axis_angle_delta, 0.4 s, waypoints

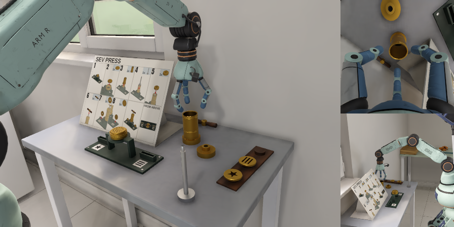R 604 -69 139, 1 0 -100, -15 99 0, 67, tips 0 -42 147, 36 21 147, -36 21 147. Base. Camera -165 -443 470, 79 47 -39, 48 -88 -8

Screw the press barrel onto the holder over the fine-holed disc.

position: -0.2 0.3 -4.8; rotation: -0.86 0.50 -0.11 0.2; gripper: 6.7; thumb: 0.0 0.0 0.0; index: 0.0 0.0 0.0; middle: 0.0 0.0 0.0
